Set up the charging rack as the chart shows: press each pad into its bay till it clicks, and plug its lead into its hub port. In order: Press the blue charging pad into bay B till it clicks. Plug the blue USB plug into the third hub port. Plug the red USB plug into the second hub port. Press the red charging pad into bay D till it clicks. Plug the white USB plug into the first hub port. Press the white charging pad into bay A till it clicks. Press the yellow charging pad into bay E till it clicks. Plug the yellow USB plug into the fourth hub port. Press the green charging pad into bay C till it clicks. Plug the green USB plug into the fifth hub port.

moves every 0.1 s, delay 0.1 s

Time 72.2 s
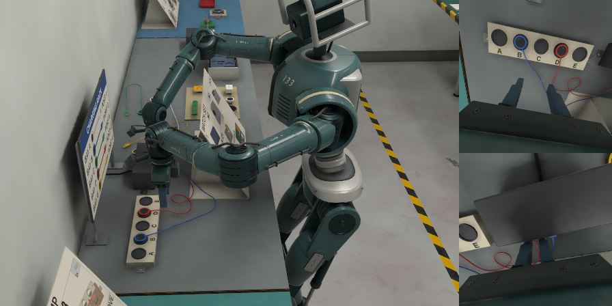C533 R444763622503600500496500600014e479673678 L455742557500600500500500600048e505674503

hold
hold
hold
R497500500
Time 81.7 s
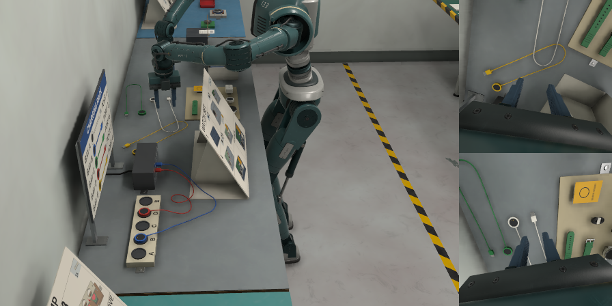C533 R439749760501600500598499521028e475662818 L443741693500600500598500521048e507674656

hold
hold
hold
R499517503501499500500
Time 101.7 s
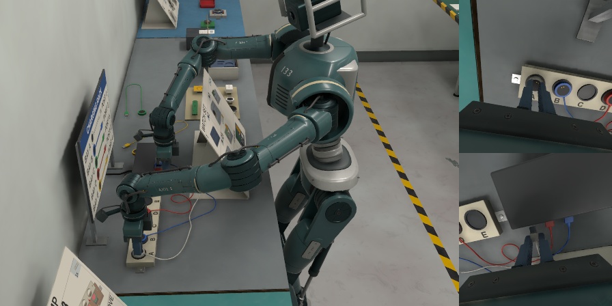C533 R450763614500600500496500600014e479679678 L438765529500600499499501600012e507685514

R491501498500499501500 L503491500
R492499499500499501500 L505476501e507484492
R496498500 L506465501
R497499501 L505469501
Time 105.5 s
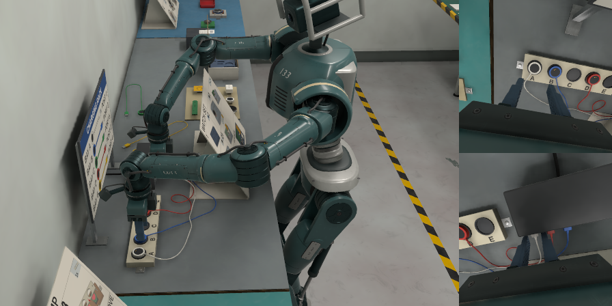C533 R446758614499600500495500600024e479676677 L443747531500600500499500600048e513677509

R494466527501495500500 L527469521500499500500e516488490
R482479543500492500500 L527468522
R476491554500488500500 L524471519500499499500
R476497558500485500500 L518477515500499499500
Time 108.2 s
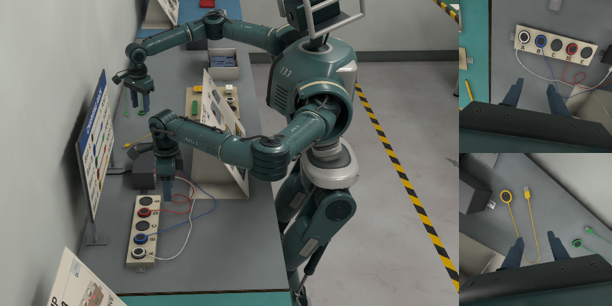C533 R420743690500600500422500563048e488673721 L460726544500600500496500600048e523669503

B489479538
B486473548
B484469554
B483467557
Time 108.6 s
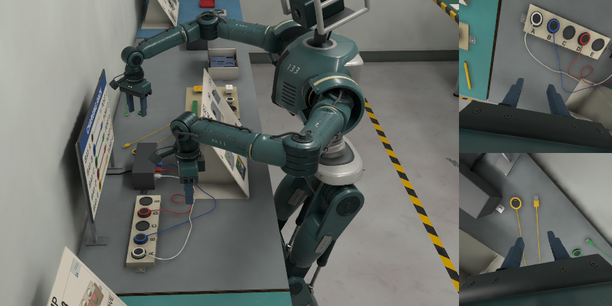C533 R418743681500600500415500552048e482673720 L476726541500600500484500599048e541669508

B484467557
B484468555
B486472549
B489478539
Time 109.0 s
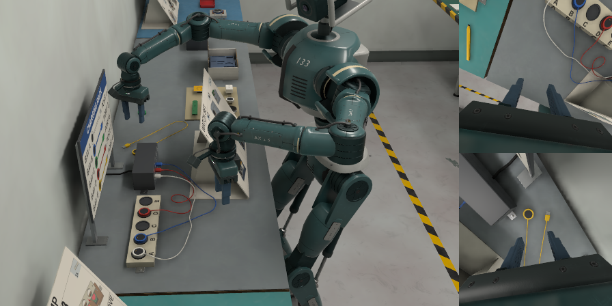C533 R418743669500600500407500537048e474673719 L498726541500600499467500594048e568669519

B492485528
B496492515
hold
hold
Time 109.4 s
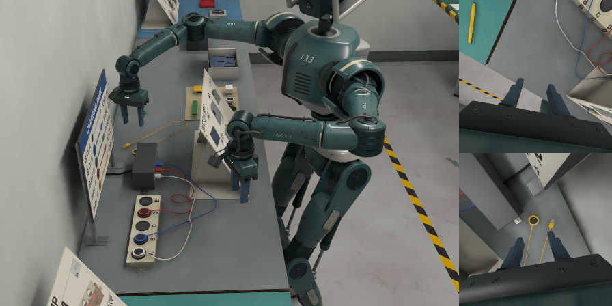C533 R418743664500600500405500530048e469673717 L508726542500600499460500592048e582669527

hold
hold
hold
R500511499
R501520498
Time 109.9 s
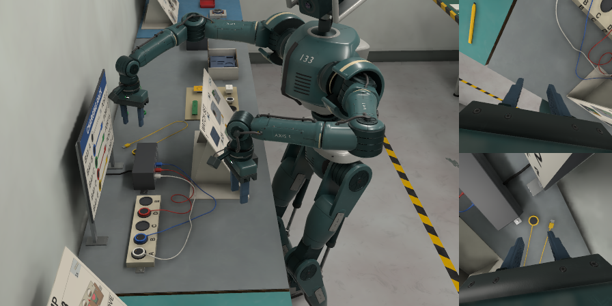C533 R418743664500600500405500530048e469673717 L507726542500600499460501592048e581669527

R501515499
R500504500
hold
hold
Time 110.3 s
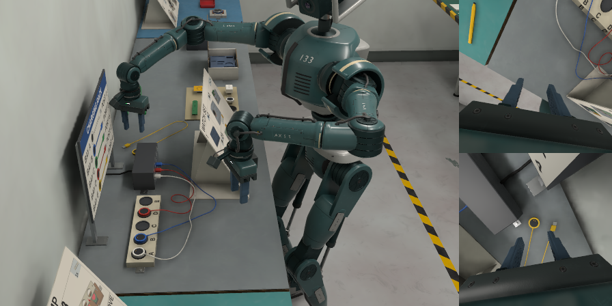C533 R418749663500600500405500530048e469676716 L507726542500600499460501592048e581669527

hold
R500517498
R501535496
R501543496
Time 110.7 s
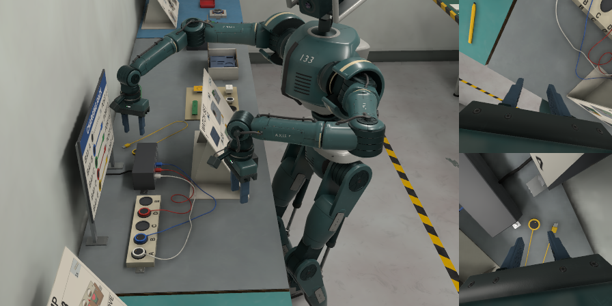C533 R418754663500600500405500530048e469678715 L508726542500600499460501592048e581669527

R500541497499500501500e500518490
R500531499e500513492
R500520500
R500514500
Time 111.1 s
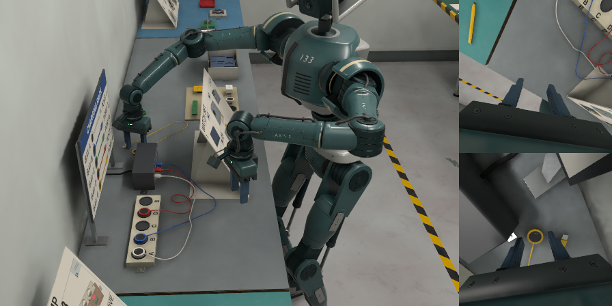C533 R418769662500600500405500530048e469686711 L507726542500600499460501592048e581669527

R500510500
R499505500
hold
hold
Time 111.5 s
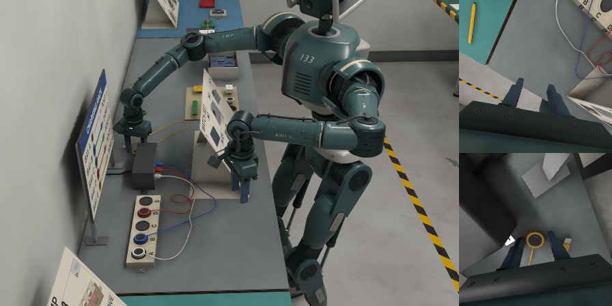C533 R418772662500600499405500530049e469689710 L508726542500600499460500592048e581669527

R500499500
R500496499500500500460
R499496499500500500460
R500497499500500500460
R500499500500500500460
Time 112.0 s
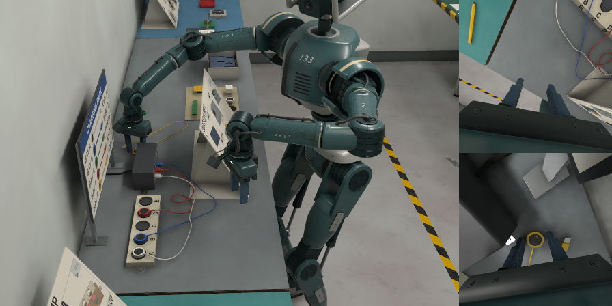C533 R418771662500600500405500530040e469688710 L507726542500600499460501592048e581669527

hold
hold
R500497500
R500485500
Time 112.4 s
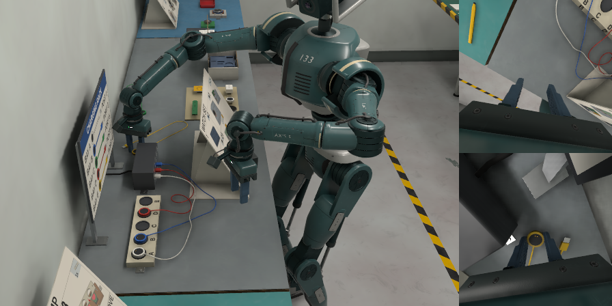C533 R418771662500600500405500530032e469688710 L507726542500600499460501592048e581669527

R501471499
R503462498500502500500
R505459496500506500500
R512459488500513500500e500475504
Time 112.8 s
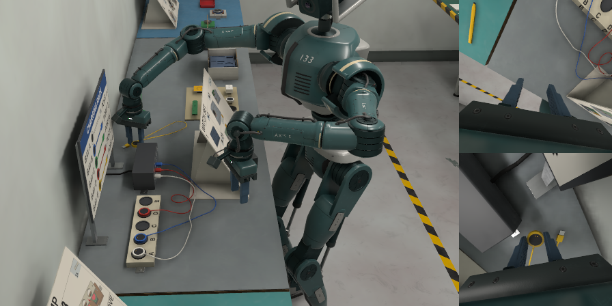C533 R419760661499600499405500531032e469682714 L507726542500600499460501592048e581669527

R520463479500519499500e501475499
R526474469500522499500e500481489
R529487460500522499500
R529496456500521499500
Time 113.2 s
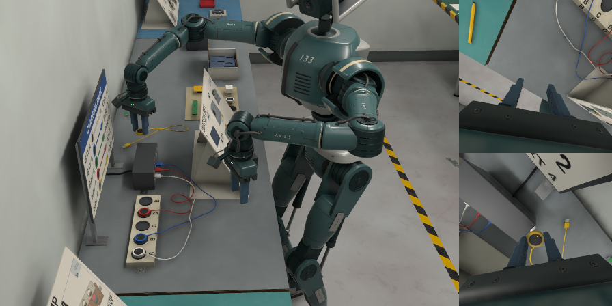C533 R427744653499600500416500555032e469672713 L508726542500600499460501592048e581669527

R527502458500518499500
R523503465500514500500
R517502474499510500500e501498480
R509501486499505500500
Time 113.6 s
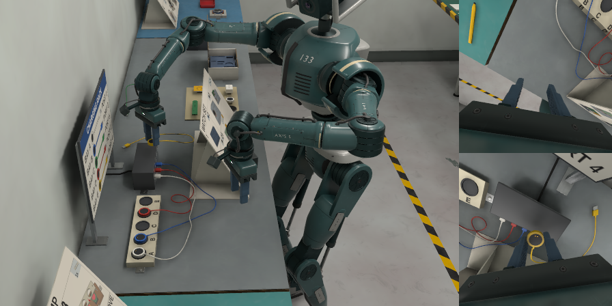C533 R438744635499600500435499576032e469672702 L507726542500600499460501592048e581669527

R502500496500502500500
hold
R500500500
B500501500
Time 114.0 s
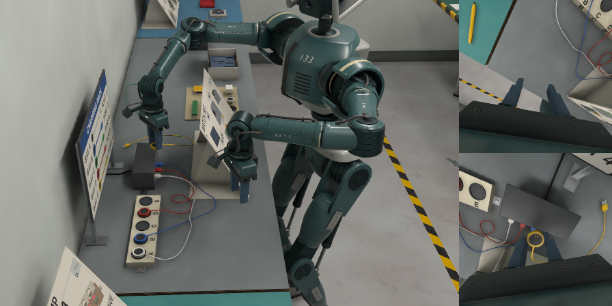C533 R440744631499600500438500579032e469671699 L507726542500600499460501592048e581669527

B502504500
B504509500
B507515500
B509522500
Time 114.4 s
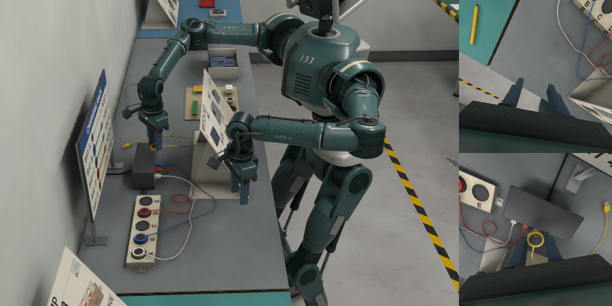C533 R441744628499600500438500579032e469671697 L507726539500600499460501592048e581669525

B511527500
B512530499
B513532499
B514534500
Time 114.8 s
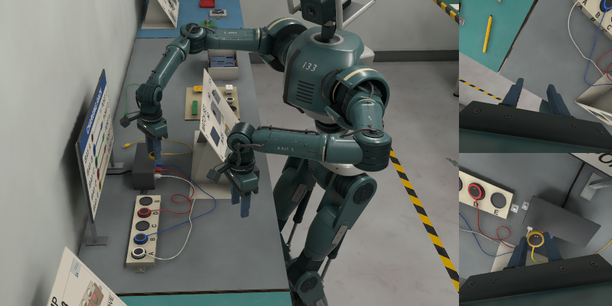C533 R441744615499600500438500579032e470671685 L508726526500600499460501592048e581669513

B514534500
B513532500
B512529500
B510525500
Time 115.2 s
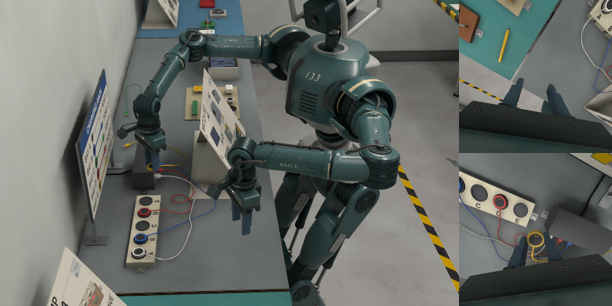C533 R441744599499600500438500579032e470671669 L508726510500600499460500592048e582669497

B508520499
B506514499
B504508500
hold
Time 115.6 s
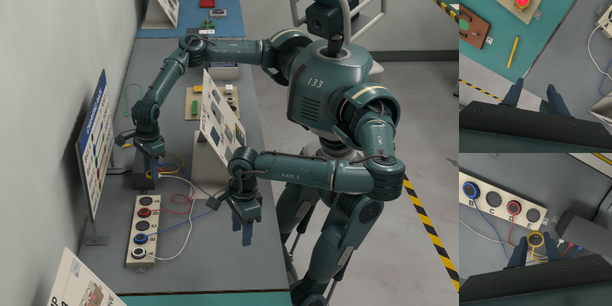C533 R441744591499600500439500579032e471671659 L508726501500600500461500592048e582669487

hold
hold
hold
hold
